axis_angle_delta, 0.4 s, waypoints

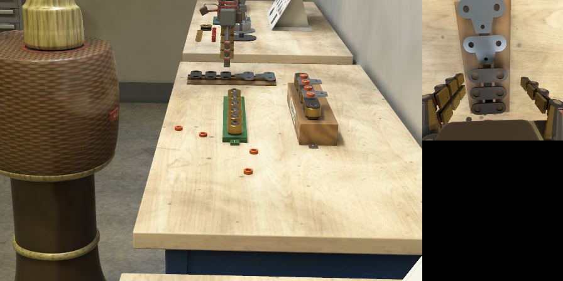R 405 528 74, 0 0 -100, 21 -98 0, 113. Base. Camera 891 -1743 623, -22 92 -34, 97 23 1

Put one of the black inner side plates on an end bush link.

position: -0.4 1.5 -3.2; rotation: 1.00 0.01 0.02 0.7
base: 0.0 0.0 0.0
